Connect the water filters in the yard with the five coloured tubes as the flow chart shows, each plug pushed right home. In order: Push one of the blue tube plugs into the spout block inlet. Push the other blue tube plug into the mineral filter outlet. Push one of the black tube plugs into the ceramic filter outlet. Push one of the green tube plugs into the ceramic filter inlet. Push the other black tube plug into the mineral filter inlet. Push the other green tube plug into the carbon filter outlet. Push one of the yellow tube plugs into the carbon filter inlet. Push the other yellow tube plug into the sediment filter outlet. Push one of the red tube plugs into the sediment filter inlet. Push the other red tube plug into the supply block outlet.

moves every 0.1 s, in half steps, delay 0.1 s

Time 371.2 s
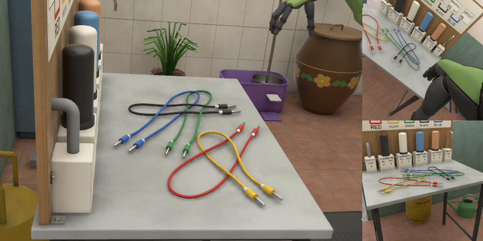C524 R592581612500600501402500481096t515488623i521606624m504606625r487607622e671577632

hold
Rm500498500
Ri498500500m500481499r500489501
Ri496500500m500456485r500458494
Ri495500500m502444462r502436467
Rm502458456r503448447
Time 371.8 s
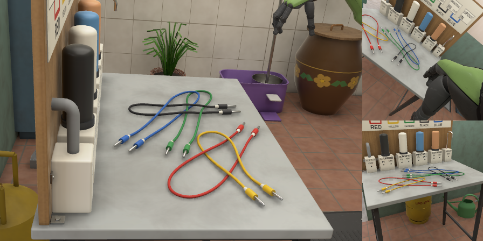C524 R592581612500600501402500481086t515488623i518605624m504574618r487579621e671577632

Ri498500500m502481468r502476456
Rr501496478
Rm500499493r500499493
Rt500501500i499499500m500500495r500500495
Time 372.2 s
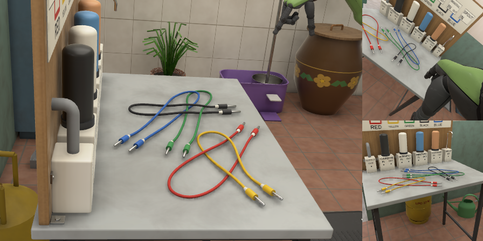C524 R592581612500600501402500481071t515488623i516605624m506543579r490540571e671577632

R486506507499506502500t500509501i499491501r500501496
R463514516496516502500t500513501i500489501
R444518526493526502500t500514499i500485496
R436522533492530504500t500512494i500487491
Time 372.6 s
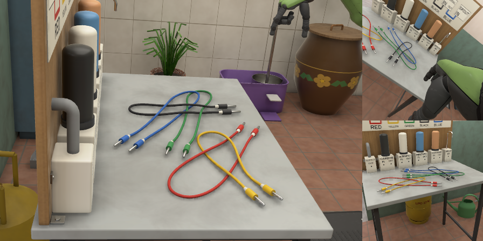C524 R587583614499600499401499489056t515498624i515595625m506544574r490540566e669577635

R432524535493530505500t500513486i501486483
R434524536491528505500t500511484i501489486
R434522536491530505500t501511488i501490492
R432522537491530505500t501512494i501490498
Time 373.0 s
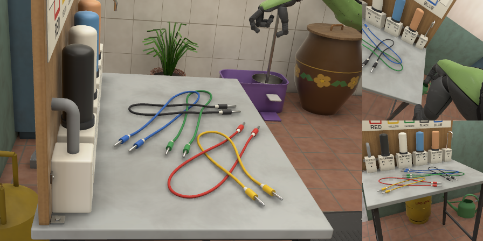C524 R572589622496600493401496512031t516514610i516577608m506544574r490540566e661576644

R439520535491526505500t501510498i500495500
R448518532491524505500t501504499i501495500
R465512523493516505500i500496500
R485504511t500499500
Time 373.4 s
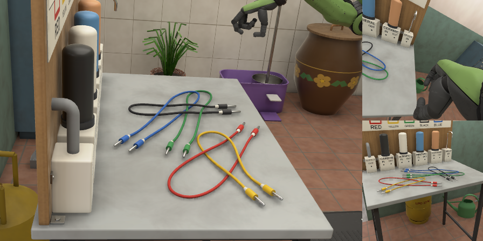C524 R559593628491599487405495531017t517524606i517569608m506543574r490540566e653574649

Rt500502500i500498500
Rt500504500
R502500501500500500500t500501500i500498500
R500500500t500502500i500499500 B500500505
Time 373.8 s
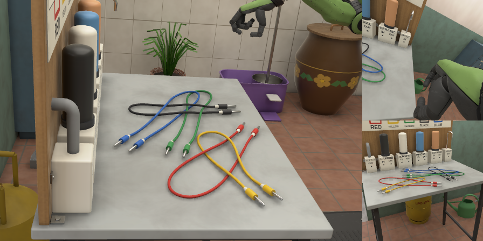C524 R558593629490599487405494532014t517526606i517567608m506543574r490540566e652573650

Rt500502500i500497499 B500500518
Rt501506498i501494497m500500497r500500497 B500500535
R500500497t500501500i500501500m500500501r500500501 B500500551
Rm500500501r500500501 B500500561
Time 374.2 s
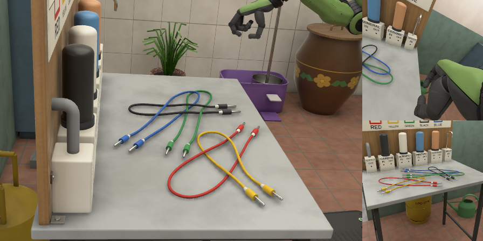C524 R556593620491599486403495525008t517529605i518563606m506543572r490540565e650573648

R500500497t500498501 B500500566
B500500565
B500500559
B500500547
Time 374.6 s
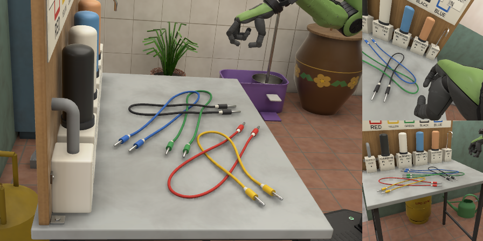C524 R553593593494599484400495506012t517528606i517567608m506543574r490540566e640573639

B500500532
R499500503 B500500516
B506500508
R501500502 B518500513
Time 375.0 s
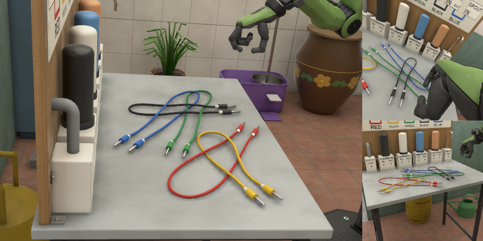C524 R554593581495599484400495497012t517528606i517567608m506543574r490540566e635573634

B532501525
B544501536
R494504492 B553502542
B558502547
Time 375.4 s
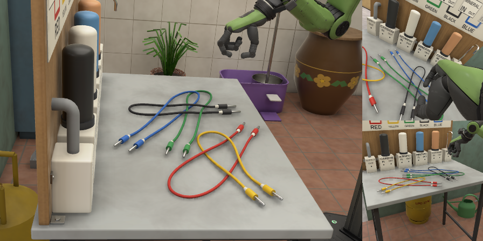C524 R542593562496599483401494489012t517528606i517567608m506543574r490540566e622573623

B560503548
B557502546
B549502540
B539501531
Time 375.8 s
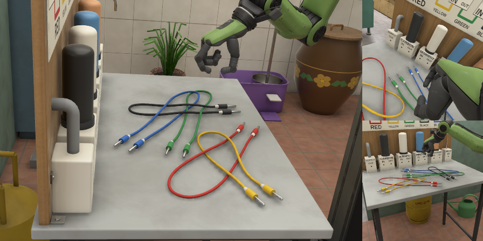C524 R527593526499599483403495475012t517528606i517567608m506543574r490540566e597573598

B526501520
B512500509
R503496505
hold
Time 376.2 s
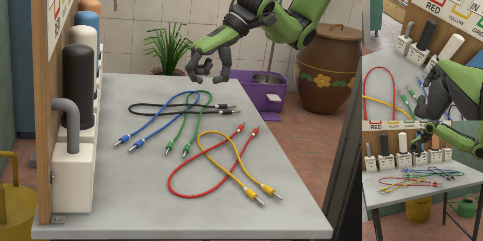C524 R523593512500599484405495470012t517528606i517567608m506543574r490540566e587573585

hold
hold
hold
hold
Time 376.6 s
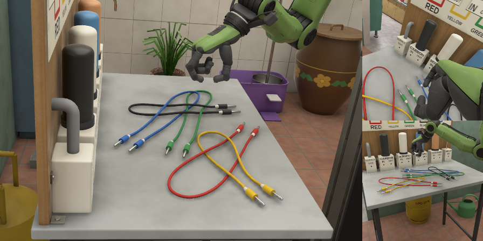C524 R523593513500599483405495470012t517528606i517567608m506543574r490540566e587573586

hold
R500502500
R500514500e500514500
R500532500e500532500
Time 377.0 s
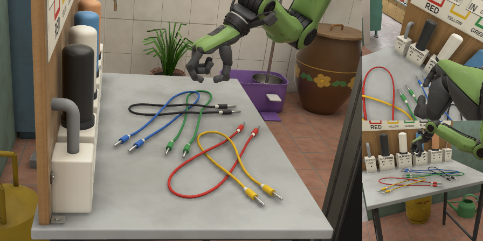C524 R523593513500599483405494470012t517528606i517567608m506543574r490540566e587573586

R500546500e502542500
R500552500e504542501
R502548500e502542501
R502544500e500542500
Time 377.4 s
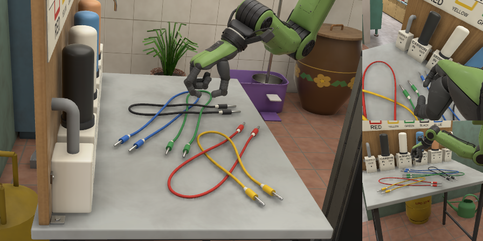C524 R523604513500599483405495470012t517528606i517567608m506543574r490540566e587581586

R500540500e500542500
R500536500e498540499
R500526500e495540497
R500512500e497524497
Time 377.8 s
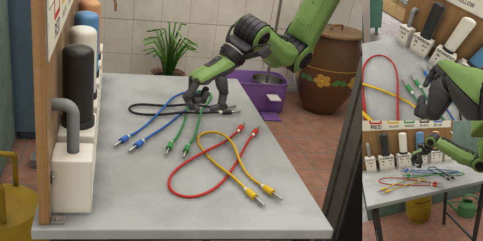C524 R523612513500599483405495470012t517528606i517567608m506543574r490540566e587590586

hold
hold
R500502500
hold
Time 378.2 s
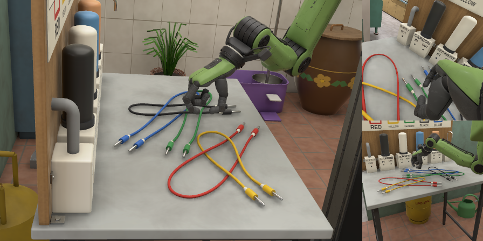C524 R523613513499599483405494470012t517528606i517567608m506543574r490540566e587593586

E498500
E486501
E463503
E433505
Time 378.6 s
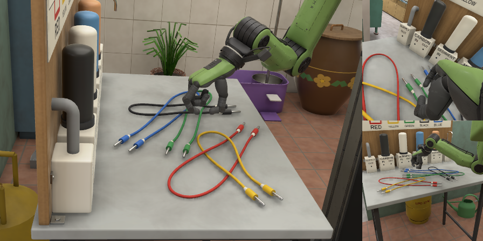C524 R523613513500599483405495470012t517528606i517567608m506543574r490540566e587593586

E402508
E376510
E356511
E344512
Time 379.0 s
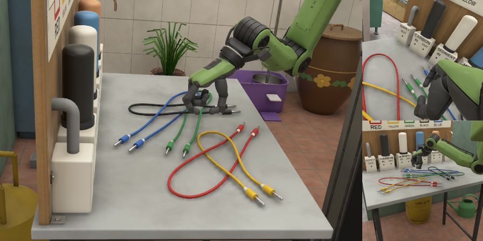C524 R523613513500599483405495470012t517528606i517567608m506543574r490540566e587593586

E340512
E346512
E360511
E382510
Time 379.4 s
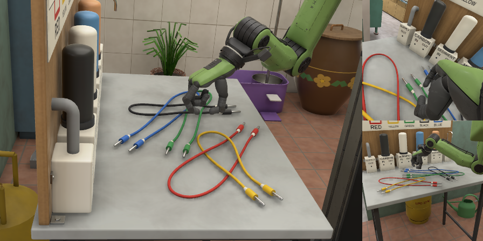C524 R523613513500599483405495470012t517528606i517567608m506543574r490540566e587593586

E410507
E443504
hold
hold
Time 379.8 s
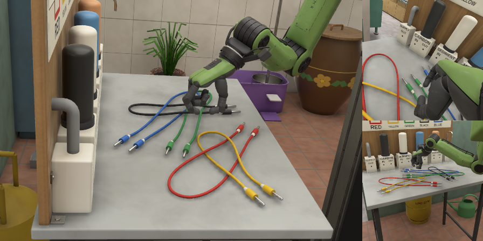C524 R523613513500599483405495470012t517528606i517567608m506543574r490540566e587593586

hold
hold
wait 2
R471504500496510499500
R441508501494520499500
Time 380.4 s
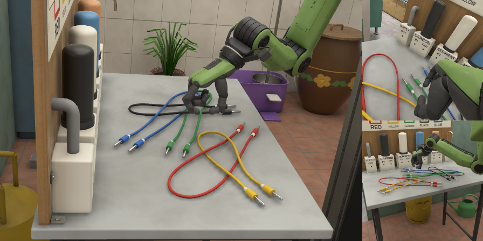C524 R523613513500599483405495470012t517528606i517567608m506543574r490540566e587593586

R422512501489526498500
R416514502487530499500
R413520505487530497500
R411522506487530497500
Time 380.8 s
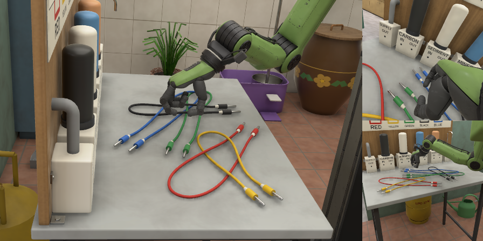C524 R508616513497597476401494488012t517528606i517567608m506543574r490540566e578590584

R409520504487528497500
R409518504489526498500
R431528505491518498500
R458536505494510499500
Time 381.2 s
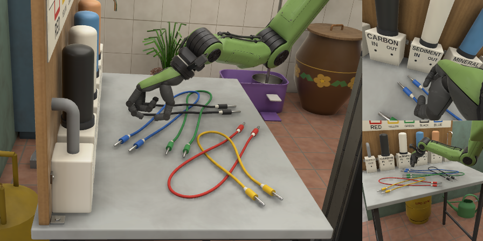C524 R489620513494595469401497510012t517528606i517567608m506543574r490540566e568586579

R480526504
R493508504500502500500
hold
hold
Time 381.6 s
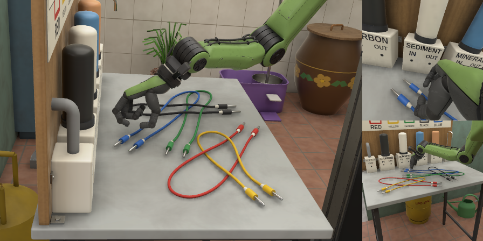C524 R483625513493594466401498515012t517528606i517567608m506543574r490540566e566585577

hold
hold
R491510496498500500500
R484520493
R484528493
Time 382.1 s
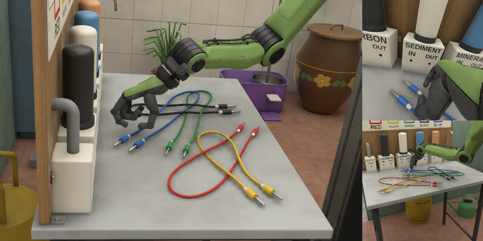C524 R482627513493594466401498515012t517528606i517567608m506543574r490540566e565585576

R489532496498500498500
R496528499
R498520500
hold
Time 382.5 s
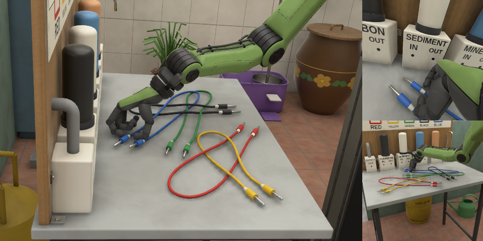C524 R480633512494593465401499515012t517528606i517567608m506543574r490540566e565584573

R498508502
hold
hold
R497508505t501499501
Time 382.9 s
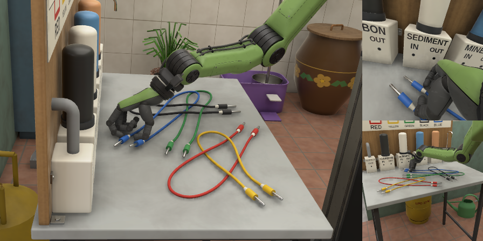C524 R480633512494593465401499515012t517528606i517567608m506543574r490540566e565584573

hold
hold
hold
R497504507t501501501i500498500
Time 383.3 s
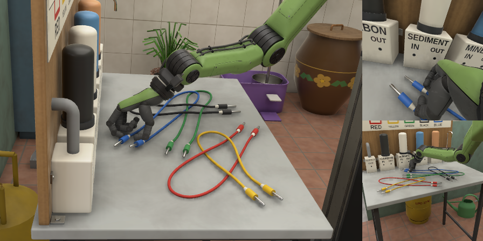C524 R480633512494593464401499515012t517528606i517567608m506543574r490540566e565584572

R495502507t501505500i500495500
hold
R496502509500500502500i501495500
Ri501495500
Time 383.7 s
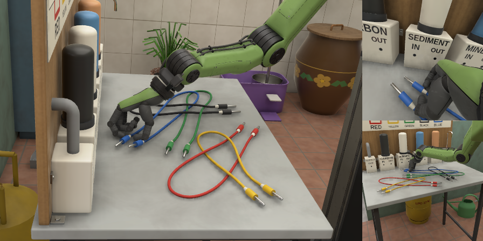C524 R480633511494593465401499515008t517530607i518563608m506543574r490540566e565584572

Ri501495500
Rt499498500i500495500
Rt499498500i500495500
Ri500495500
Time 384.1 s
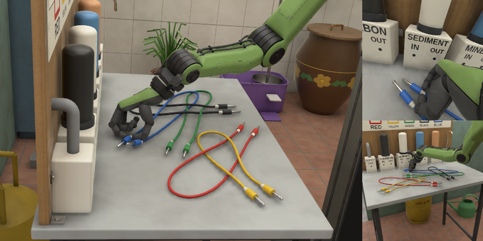C524 R480633512494593464401499514004t518531606i518557608m506543574r490540566e565584573

Ri501495499
Ri501495499
R499502504i501495499
R501488506498502502500t499500500i500499500
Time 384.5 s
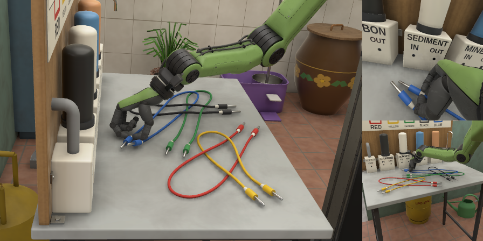C524 R480633512494593464401499515003t518530607i519552608m506543574r490540566e565584573

R503474505493502506500t500508497i501494496m500500499r500500498
R512462506486502511500t501515494i502489492m500500497r500500497
R517460504480502513500t502519491i503485489
R513474501485502507500t501513493i502487491m500500497r500500497
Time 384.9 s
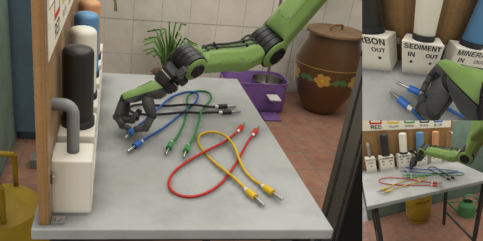C524 R481627513488590458402495516000t518533607i519551608m506543572r490540564e566585577

R504490499t501512494i502488492m500500497r500500497
R502500498498500500500t501510495i502489493m500500497
Rt501508495i502490493m500500497r500500497
Rt501509495m500500497
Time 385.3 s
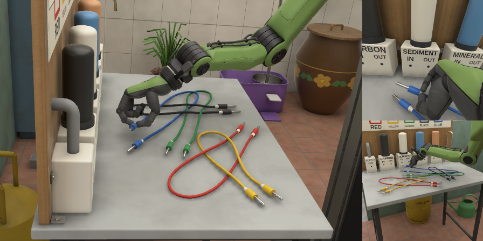C524 R482624513486587454402493517000t517534607i519552609m506543569r490540561e568586581

Rm500500497r500501497
hold
Rm500500497r500501498
hold
R504490518502504498500m500501498r500501498
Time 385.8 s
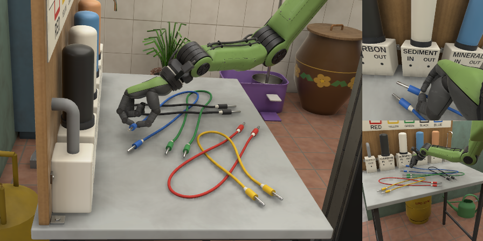C524 R482624513486587454402493517000t517534607i519552609m506543565r490541558e568586581

R508476543503512495500
R509470566505520493500
R505472577506526492500
R499476580508528492500t501510494i502488492m500501500r500501500
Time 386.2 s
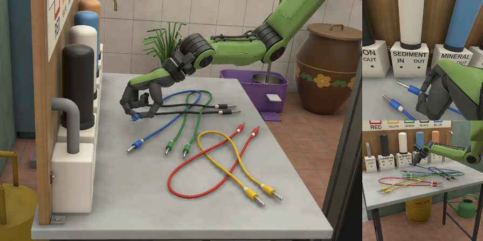C524 R483620521484589457404495526000t517534607i519552609m506544563r490542556e568585588

R498482582510530492500t501512493i503487491
R496486585510532492500t502514492i504486489
R496490585511532493500t502516491i503484488
R498494584513530493500t502517490i504483487
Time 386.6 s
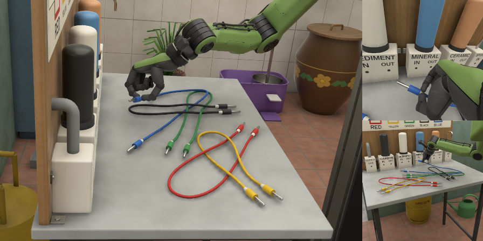C524 R483616539481592467412498547000t517534607i519551609m506545563r490543556e565581598

R500498584513530495500t502515491i504484488
R500500584513530495500t501514492i503486489
R501500586514532497500t501512493i503487490m500500499
R499500586514532497500t501508495i502490493
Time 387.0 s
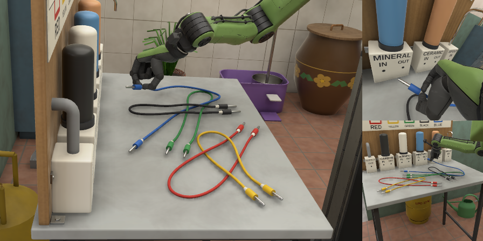C524 R483616558478596480425496566000t517534607i519551609m506545563r490543556e563576606

R496502585514532499500
R494500583514532499500t501509495i502489493
R492500584515534501500i502490493
R488496585513534503500m500500501
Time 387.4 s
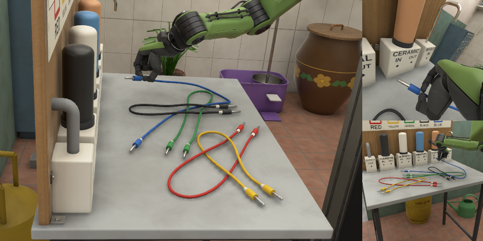C524 R482617577476597495442490581000t518534607i520551609m506545562r490543556e561572612

R488496585513534503500
R488494583511534504500
R485496581510534506500
R481502578508534506500
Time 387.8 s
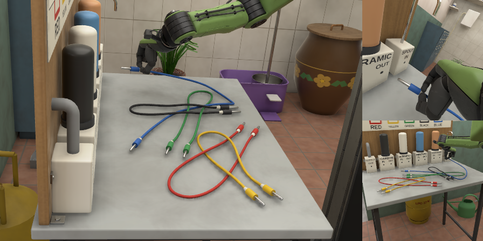C524 R480616595475596510465481592000t517534607i519551609m506545563r490543556e558568614

R473514574503530505500
R465520553498522502500i502489493
R461524525492510500500t501511494i503488491
R472518504492502500500t501513493i503486490
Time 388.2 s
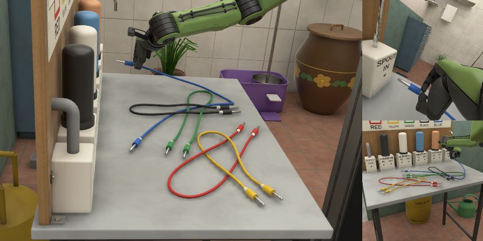C524 R474619611475595518487478597000t517534607i519551609m506545563r490543556e554566612

R489508498t502514492i503485489
Rt501513493i503486490
Rt501508495i502490493m500500499
hold
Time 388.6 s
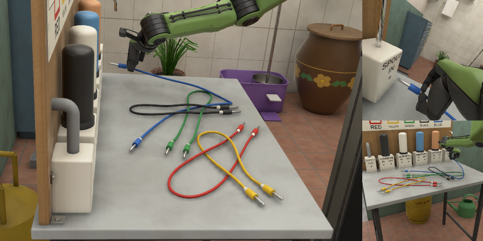C524 R470621611475596515488482598000t517534607i519551609m506545563r490543556e552566609

hold
R496502501499502496500
R490508500498502490500
R489508498498502490500
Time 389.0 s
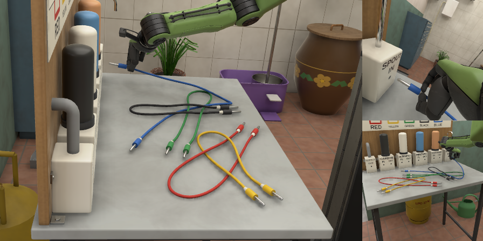C524 R470621612476596515488482598000t517534607i519551609m506545562r490543556e552566608

R493504497499500494500
hold
hold
hold
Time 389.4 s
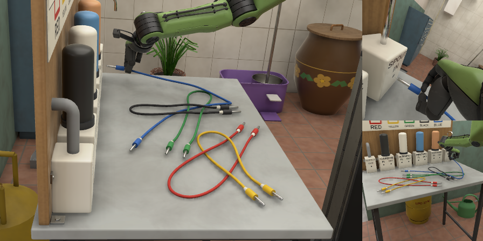C524 R468623611481597513488484598000t518534607i519551609m506545562r490543556e550566604

R496502501498502500500
R490504500496502501500
R485502499
R485500497496500501500
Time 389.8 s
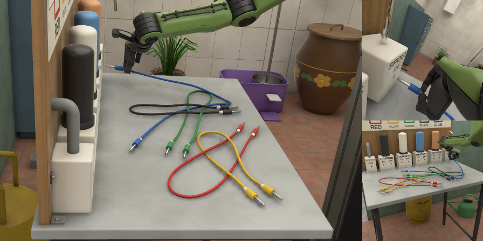C524 R467623611481597512489485598000t518534607i519551609m506545562r490543556e549565603

R485500499496500501500
R487500499496500499500
hold
hold
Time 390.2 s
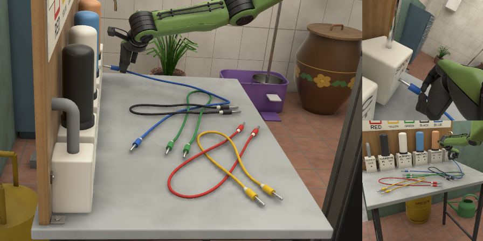C524 R464623611481598509488488599000t518534607i519551609m506545562r490543556e547564601

R500500500
hold
R500496500
R500484498502500502500
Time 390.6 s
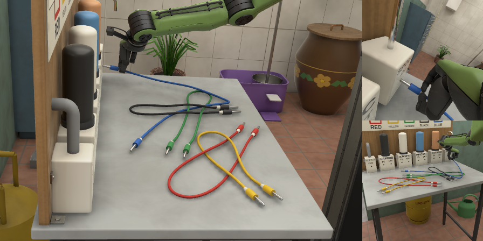C524 R464623611481598509488489599000t518534607i519551609m506545562r490543556e547564600

R500474498504498501500
R500480498
R496490499
R489496498498500509500
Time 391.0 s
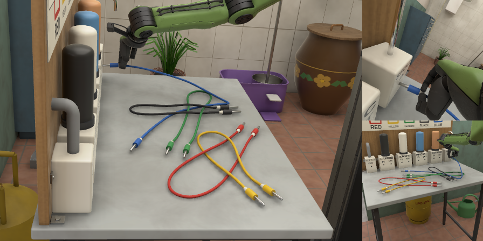C524 R464620611481598511487487598000t517534607i519551609m506545562r490543556e547564602

R485498497496498519500
R481498496495496524500t501509495i502488492m500500501
R476498495493496524500t502511494i503487491
R470498492491496523500t503513493i503485489
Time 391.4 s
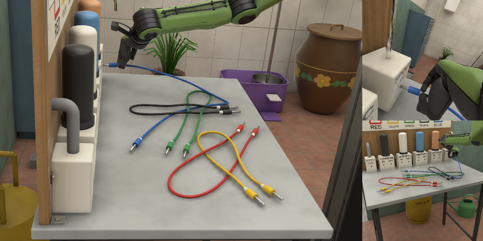C524 R462620611470595508488487599000t516534607i519552609m506545562r490543556e548564604

R461496492490496521500t503515492i504484488
R457496491491496514500t503516490i504483486
R461494492493498506500t504518488i505482485
R472492494
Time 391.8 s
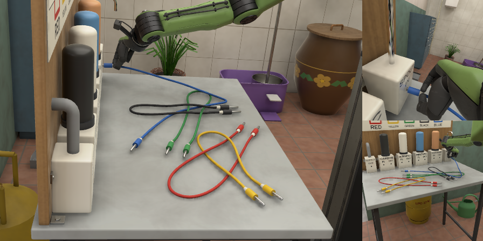C524 R458621610459591503488491599000t516534607i519552609m506545563r490543556e550565607

R483490496i504482486
R489494498
R498496498501500504500
R502498500
